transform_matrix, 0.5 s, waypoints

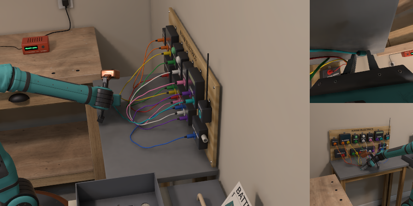R 417 367 18, 4 82 -57, -100 5 0, 31. Camera 698 -1391 1088, -4 85 -52, 100 3 -3
matrix: -0.030 -0.999 0.044 0.417 -0.570 0.053 0.820 0.367 -0.821 0.000 -0.571 0.018; gripper: 0.031

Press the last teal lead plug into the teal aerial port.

matrix: -0.032 -0.999 0.044 0.417 -0.570 0.054 0.820 0.367 -0.821 0.001 -0.571 0.014; gripper: 0.004
